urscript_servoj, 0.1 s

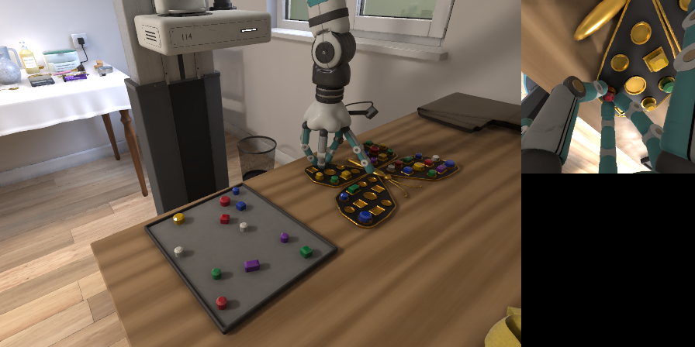R joints -16 46 117 0 17 106, 484 122 23, 0 0 -100, 0 -100 0, 14, tips 0 -15 147, 108 -35 134, 9 12 147, -9 12 147, -108 -35 134. Torso joints 744. Camera 931 -385 385, -70 50 -52, 59 81 -2
servoj([-0.2771, 0.7997, 2.0355, 0.0038, 0.3050, 1.8432])
rq_move(232)
set_thumb([0.000, -0.015, 0.147])
set_index([0.108, -0.035, 0.134])
set_middle([0.009, 0.012, 0.147])
set_ring([-0.009, 0.012, 0.147])
set_little([-0.108, -0.035, 0.134])
set_torso([0.744])

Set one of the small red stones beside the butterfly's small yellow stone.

rq_move(229)
set_index([0.108, -0.035, 0.133])
set_middle([0.010, 0.013, 0.147])
set_ring([-0.010, 0.013, 0.147])
set_little([-0.108, -0.035, 0.133])
